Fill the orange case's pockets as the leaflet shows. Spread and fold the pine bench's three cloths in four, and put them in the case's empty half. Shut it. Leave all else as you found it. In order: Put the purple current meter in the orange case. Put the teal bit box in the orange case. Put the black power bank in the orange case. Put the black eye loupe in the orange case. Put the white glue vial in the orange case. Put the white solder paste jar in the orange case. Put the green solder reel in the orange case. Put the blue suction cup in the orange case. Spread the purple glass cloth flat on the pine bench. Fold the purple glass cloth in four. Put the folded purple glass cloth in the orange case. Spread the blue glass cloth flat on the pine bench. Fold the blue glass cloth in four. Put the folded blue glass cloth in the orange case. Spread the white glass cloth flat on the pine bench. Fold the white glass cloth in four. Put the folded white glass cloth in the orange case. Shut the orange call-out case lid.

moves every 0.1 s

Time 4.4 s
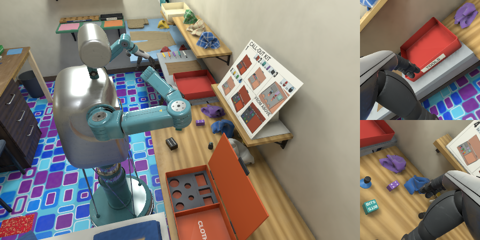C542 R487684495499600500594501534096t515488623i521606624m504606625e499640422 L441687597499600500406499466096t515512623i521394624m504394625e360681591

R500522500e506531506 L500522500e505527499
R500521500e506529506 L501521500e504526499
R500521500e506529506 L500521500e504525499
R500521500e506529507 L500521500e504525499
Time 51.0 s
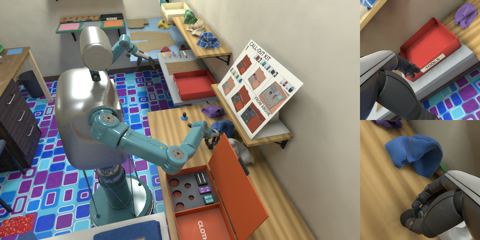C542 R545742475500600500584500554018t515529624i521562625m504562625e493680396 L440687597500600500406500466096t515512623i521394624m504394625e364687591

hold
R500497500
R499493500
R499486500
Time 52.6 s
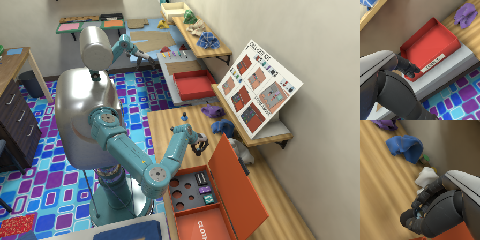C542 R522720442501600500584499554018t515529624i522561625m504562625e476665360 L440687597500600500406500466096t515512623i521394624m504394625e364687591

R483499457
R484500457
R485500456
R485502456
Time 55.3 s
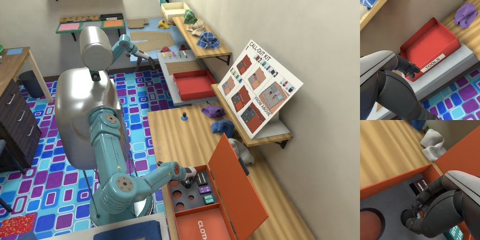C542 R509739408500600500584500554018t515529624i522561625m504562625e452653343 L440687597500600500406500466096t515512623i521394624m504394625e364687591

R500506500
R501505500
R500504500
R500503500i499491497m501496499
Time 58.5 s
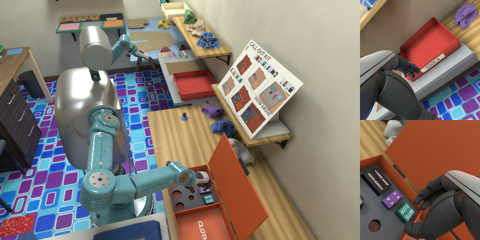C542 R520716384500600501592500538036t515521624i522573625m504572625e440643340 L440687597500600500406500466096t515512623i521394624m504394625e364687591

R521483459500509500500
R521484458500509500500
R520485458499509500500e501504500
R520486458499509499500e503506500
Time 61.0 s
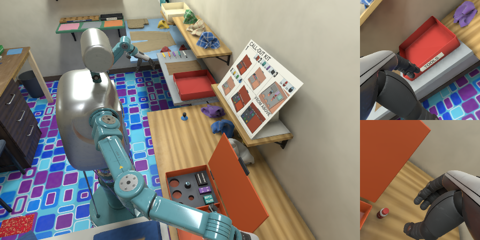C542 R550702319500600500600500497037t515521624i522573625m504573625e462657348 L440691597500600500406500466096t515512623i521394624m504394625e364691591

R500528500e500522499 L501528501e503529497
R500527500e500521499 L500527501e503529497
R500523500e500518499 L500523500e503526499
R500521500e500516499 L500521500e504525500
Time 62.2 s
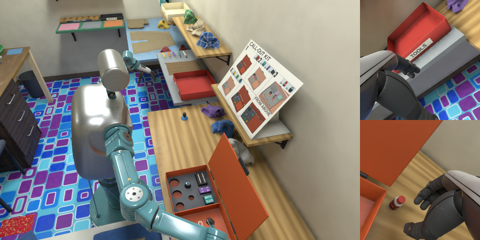C542 R550724319500600500600500497037t515521624i522573625m504573625e461673347 L440713597500600500406500466096t515512623i521394624m504394625e369717591

hold
hold
R504503502t500499500i500501500m500501500
R508505504500499500500t500497500i500503500m500502500
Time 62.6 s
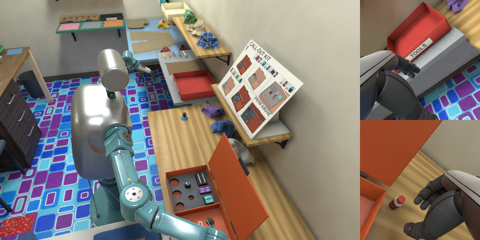C542 R551725319500600500600500497037t515521624i522573625m504573625e462674347 L440713597500600500406500466096t515512623i521394624m504394625e369717591

R515509509500497500500m500502500 L500500500
R520512512500495500500m500502500
R520516512500495500500m500502500
R517520509500496500500t500499500
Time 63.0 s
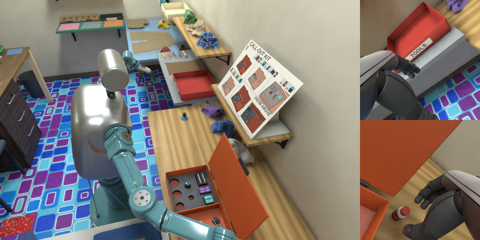C542 R558730324500600500600500503042t515518624i522576625m504576625e469682351 L440713597500600500406500466096t515512623i521394624m504394625e369717591

R511521506
R505522503
R501520501
R501517501
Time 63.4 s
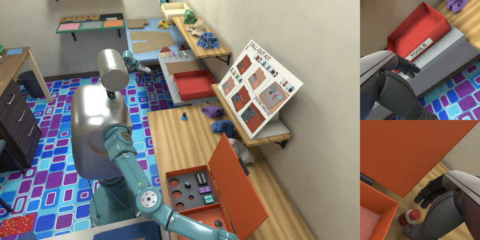C542 R561738325500600500600500504043t515518624i522576625m504577625e473687353 L440713597500600500406500466096t515512623i521394624m504394625e369717591

R501512501
R501508500
hold
hold
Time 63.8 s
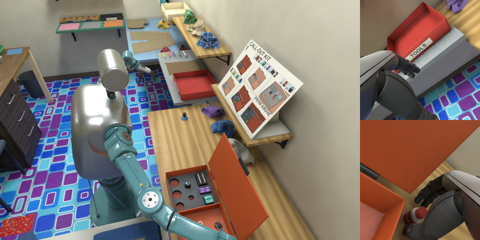C542 R561742325500600500600500504043t515518624i522576625m504577625e474689354 L440713597500600500406500466096t515512623i521394624m504394625e369717591

hold
Rt500505500i500495500m500495500
hold
Rt500505500i500495500m500495500
Rt500504500i500495500m500495500
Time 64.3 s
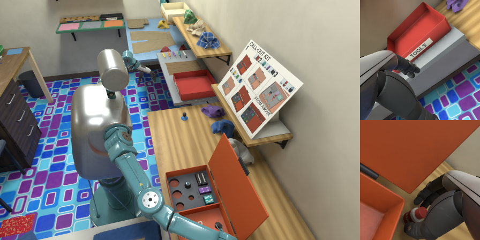C542 R561742325500600500600500504034t515522624i522571625m504572625e474689354 L440713597500600500406500466096t515512623i521394624m504394625e369717591

Rt500504500i500495500m500495500
Rt500504500i500495500m500495500
Rt500504500i500495500m500495500
Rt500504500i500495500m500495500
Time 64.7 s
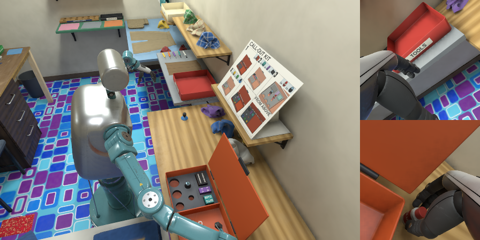C542 R561742325500600500600500504024t515526624i522565625m504566625e474689354 L440713597500600500406500466096t515512623i521394624m504394625e369717591

Rt500505500i500495500m500495500
Rt500505500i500495500m500495500
Rt500501500i499499500m500499500
Rt500506498i499497499m500499499
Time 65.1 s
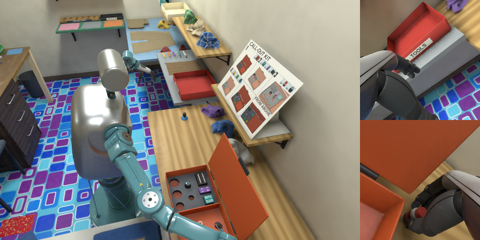C542 R561742325500600500600500504018t515528625i522561626m504562626e474689354 L440713597500600500406500466096t515512623i521394624m504394625e369717591

Rt501511497i499494498m500497498
Rt501513496i500492497m500496498
Rt501511497
Rt501512497i500491497m500495498
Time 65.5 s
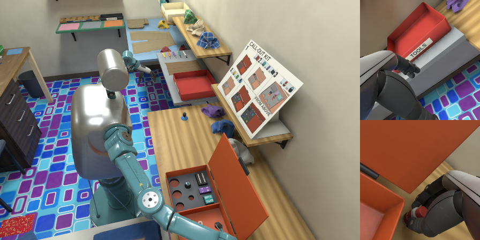C542 R561742325500600500600500504016t515530624i521561625m504562625e474689354 L440713597500600500406500466096t515512623i521394624m504394625e369717591

hold
hold
R499495500
R499489500
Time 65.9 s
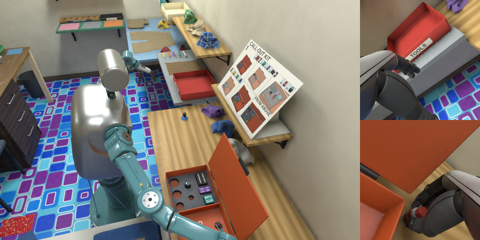C542 R561741325500600500600500504016t515530624i522560625m504562625e474689354 L440713597500600500406500466096t515512623i521394624m504394625e369717591

R498480499
R496473499
R489468500500498500500
R481468502500495500500
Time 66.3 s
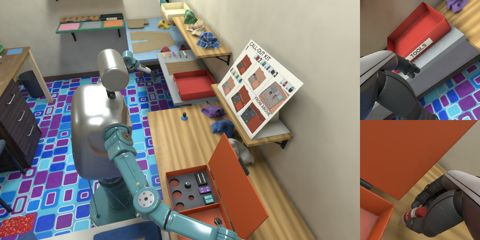C542 R559731325500600500600500505016t515530624i522560625m504562625e470684351 L440713597500600500406500466096t515512623i521394624m504394625e369717591

R470471505500492499500
R462476510500489500500e460451486
R459482517501488500500e460457491
R462487524502489500500
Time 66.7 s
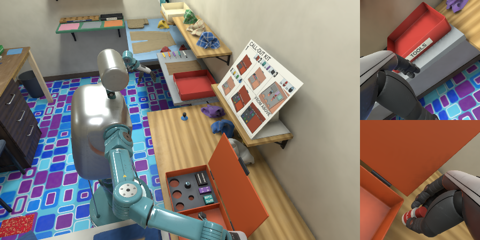C542 R545721329501600499598500519016t515530624i522560625m504562625e455666346 L440713597500600500406500466096t515512623i521394624m504394625e369717591

R467492532501490501500
R472496540501490501500
R477499544501490500500
R480500545501490500500
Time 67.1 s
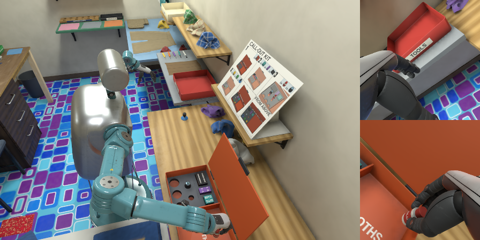C542 R533719345500600500595500533016t515530624i522560625m504562625e442656345 L440713597500600500406500466096t515512623i521394624m504394625e369717591

R481500545501491500500
R481500545500491500500e487485505
R481500545500491500500e489486505
R481500545501491501500e491489504
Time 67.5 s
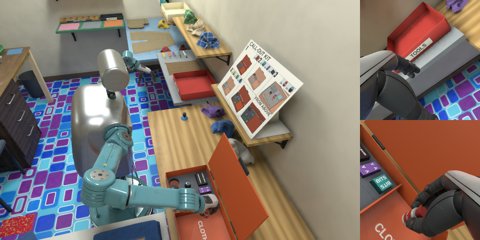C542 R525719363501600499590500544016t515530624i522560625m504562625e436650347 L440713597500600500406500466096t515512623i521394624m504394625e369717591

R481499545501491501500e493490504
R480500544501491500500e495489505
R481502544501490500500
R482506542501491500500
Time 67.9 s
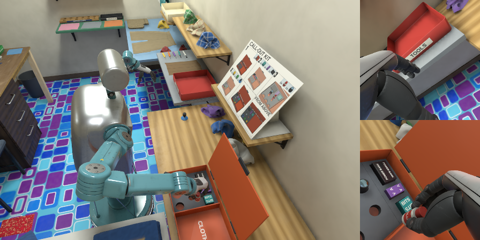C542 R517719382500600500583500556016t515530624i522560625m504562625e434645349 L440713597500600500406500466096t515512623i521394624m504394625e369717591

R486513531500493500500
R491520518
R496524508
R498525504
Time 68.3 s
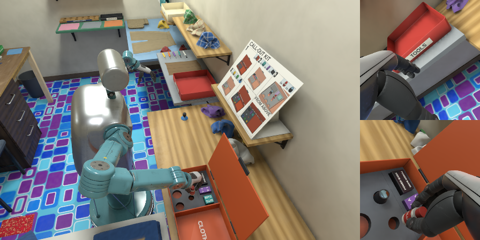C542 R513726391500600500579500561016t515530624i522560625m504562625e437644350 L440713597500600500406500466096t515512623i521394624m504394625e369717591

R499522502
R499519501
R500514500
R500509500
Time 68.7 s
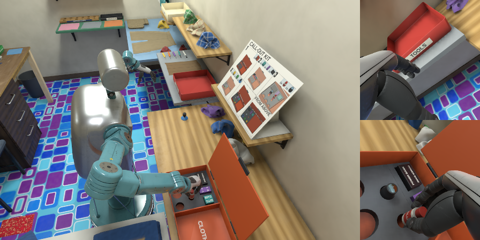C542 R512734392500600500579500561016t515530624i522560625m504562625e442645350 L440713597500600500406500466096t515512623i521394624m504394625e369717591

R500504500
Rt500513497
R500500500
hold
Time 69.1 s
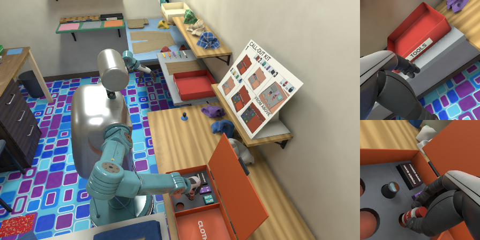C542 R512735392500600500579500561016t515530625i522560625m504562625e443645350 L440713597500600500406500466096t515512623i521394624m504394625e369717591

hold
hold
R499501500
R499503500
R499504501
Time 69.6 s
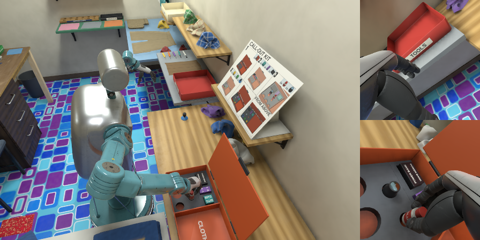C542 R512736392500600500579500561016t515530625i522560625m504562625e443645350 L440713597500600500406500466096t515512623i521394624m504394625e369717591

R499505501
R500505500
R500506500
R500506500
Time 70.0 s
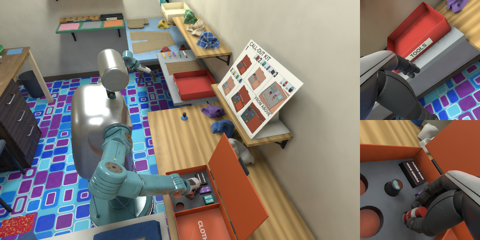C542 R512738392500600500579500561016t515530625i522560625m504562625e444645350 L440713597500600500406500466096t515512623i521394624m504394625e369717591

R500506500
R500506500
R500505500
R500504500
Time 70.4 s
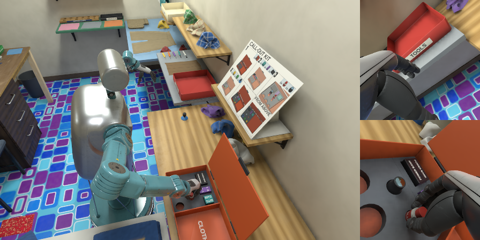C542 R512741392500600500579500561016t515530625i522560625m504562625e446645350 L440713597500600500406500466096t515512623i521394624m504394625e369717591

hold
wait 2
Rt500506498i499496499m500498499
Rt500499500i500499500m500499500
Ri500501500m500501500
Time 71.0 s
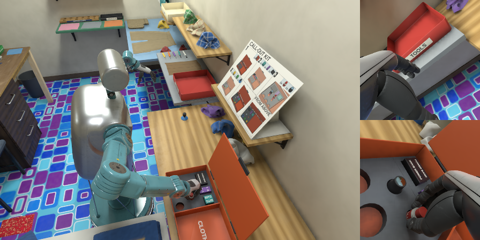C542 R512741392500600500579500561017t515529625i522561625m503562625e447645350 L440713597500600500406500466096t515512623i521394624m504394625e369717591

Rt500499500i500502500m500502500
Rt500499500i500503500m500503500
Rt500498500i500503500m500503500
Rt500493500i500508500m500507500
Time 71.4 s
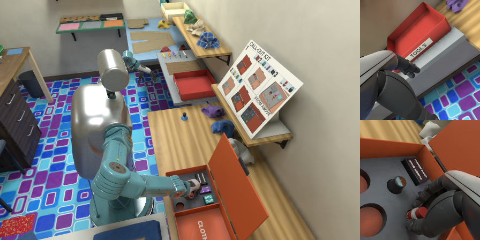C542 R512741392500600500579500561022t514527625i522563626m503565625e447645350 L440713597500600500406500466096t515512623i521394624m504394625e369717591

Rt501495500i500508500
hold
Rm501502500
Ri499501500
hold
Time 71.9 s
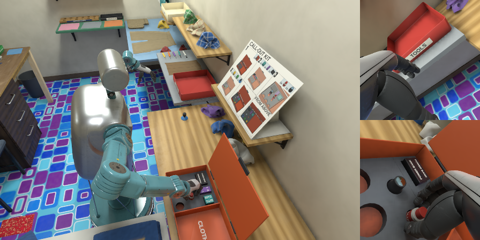C542 R512741392500600500579500561034t515522625i521571626m504571625e447645350 L440713597500600500406500466096t515512623i521394624m504394625e369717591

hold
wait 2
Re495508495
Re490516491
Re488519490
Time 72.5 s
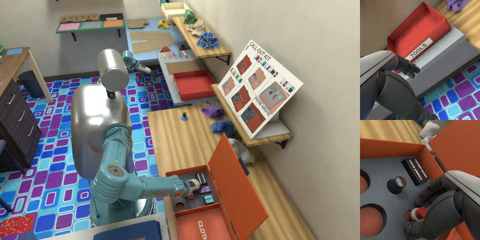C542 R512741392500600500579500561034t515522625i521571625m504571625e445648349 L440713597500600500406500466096t515512623i521394624m504394625e369717591

Re489520491
Re489520491
Re490521492
Re490521493
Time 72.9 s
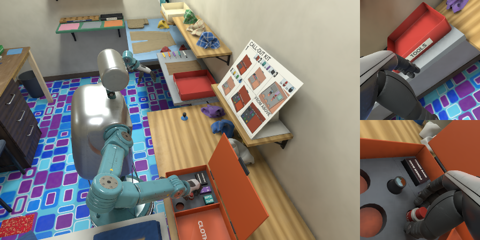C542 R512741392500600500579500561034t515522625i521571625m504571625e440657345 L440713597500600500406500466096t515512623i521394624m504394625e369717591

Re491522494
Re492522495
Re492521495
Re492521496
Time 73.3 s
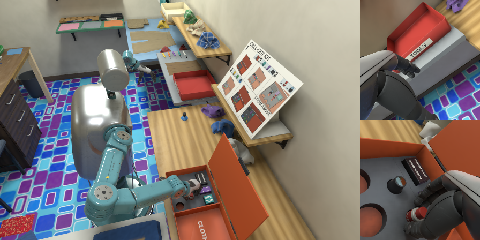C542 R512741392500600500579500561034t515522625i521571625m504571625e436666343 L440713597500600500406500466096t515512623i521394624m504394625e369717591

Re493521497
Re494522498
Re494519498
hold
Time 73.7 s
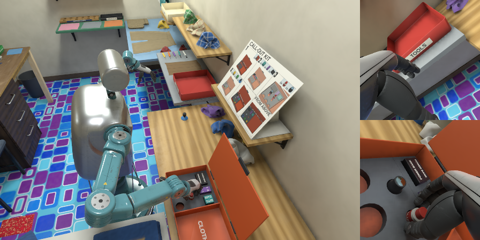C542 R512741392500600500579500561034t515522625i521572625m504571625e434674342 L440713597500600500406500466096t515512623i521394624m504394625e369717591

hold
hold
hold
R500496500
R500491500
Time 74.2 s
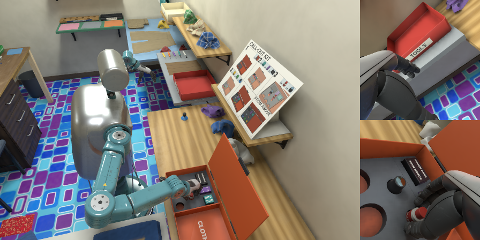C542 R512740392500600500579500561034t515522625i521572625m504571625e433675341 L440713597500600500406500466096t515512623i521394624m504394625e369717591

R500484500
R500478500
R501474502
R501473506e501503500
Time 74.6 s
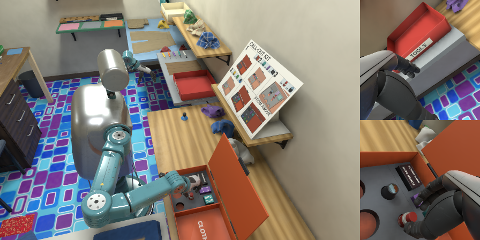C542 R512732392500600500579500561034t515522625i521572625m504571625e432674342 L440713597500600500406500466096t515512623i521394624m504394625e369717591

R503475518501500500500
R505478529501501499500t500499500i500501500m500501500
R507484539501501499500
R507488543501501498500t500498500i500502500m500502500
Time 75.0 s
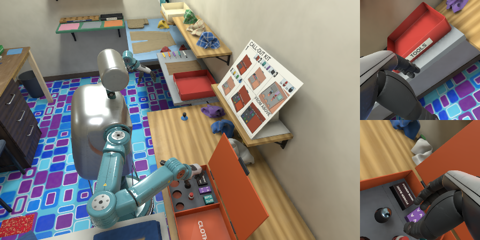C542 R514723403501600501580498560035t515522625i521572626m504572625e439675342 L440713597500600500406500466096t515512623i521394624m504394625e369717591

R507490545502501498500
R507490545502501498500t500498500m500502500
R508490546502501498500i500501500
R508490546502501498500t500498500i500501500
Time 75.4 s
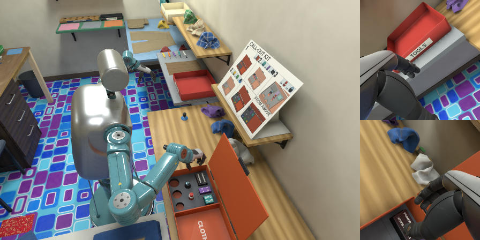C542 R517719422504600503581495559039t515520625i521574626m504574625e456676345 L440713597500600500406500466096t515512623i521394624m504394625e369717591

R510490545502502498500i500501500m500501500
R512491544501502498500t500498500i500502500m500502500
R516492543502503497500
R519492542503505495500t500498500i500502500e543501532
